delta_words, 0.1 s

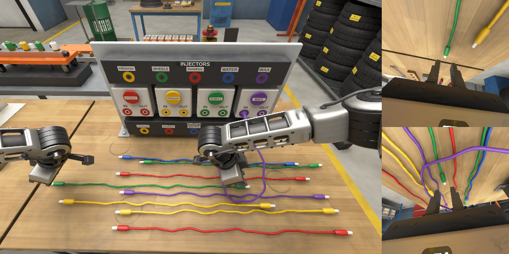R 158 489 253, 53 85 0, -1 1 100, 25. L -438 491 260, -53 85 2, -3 0 -100, 25. Base. Head 0 46. Camera 554, 0 72 70, 100 0 0

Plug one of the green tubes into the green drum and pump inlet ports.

R left 1 down 4 near 3 cw 1 L left 5 down 2 ccw 1 B500500500
